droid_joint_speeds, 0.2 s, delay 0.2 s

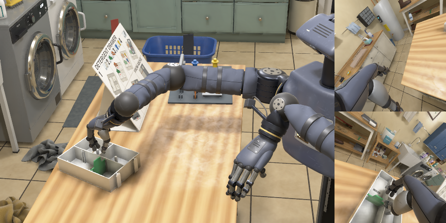R joints 96 48 -85 78 50 -106 94, 630 -424 989, 3 -6 -100, 30 -95 7, 15, tips 15 31 124, 24 61 126, 6 61 125, -10 42 57, -22 41 52. L joints 109 32 -79 118 77 -98 84, 467 65 1062, 0 0 -100, -100 0 0, 96, tips 15 12 123, 21 -106 124, 4 -106 125, -13 -107 122, -28 -104 102. Torso joints 595. Base. Camera 1242 797 1909, -50 -70 -51, -80 61 -4

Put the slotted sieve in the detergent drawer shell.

[0.00, 0.76, 0.17, 0.93, 0.13, -0.10, -0.13, 0.73, 0.000, 0.000, 0.000, 0.000, 0.000, 0.000, 0.000, 0.000, 0.000, 0.000, 0.000, 0.000, 0.000, 0.000, 0.000, 0.00, 0.02, 0.00, 0.01, 0.00, 0.00, 0.00, 0.00, 0.000, 0.000, 0.000, 0.000, 0.000, 0.000, 0.000, 0.000, 0.000, 0.000, 0.000, 0.000, 0.000, 0.000, 0.000, 0.001, 0.000, 0.000, 0.00]
